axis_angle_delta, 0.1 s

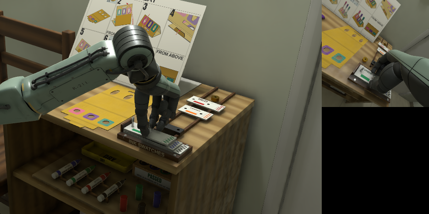R 526 -237 44, 0 0 -100, 97 24 0, 25, tips 20 34 148, 30 77 149, 8 80 150, -14 51 68. Camera -122 -898 537, 65 63 -43, 73 -68 9

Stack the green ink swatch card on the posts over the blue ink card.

position: -0.1 0.0 0.3; gripper: 4.5; thumb: 0.0 -1.1 0.1; index: 0.1 1.3 0.1; middle: 0.0 1.0 0.0; ring: 0.0 -0.2 0.8
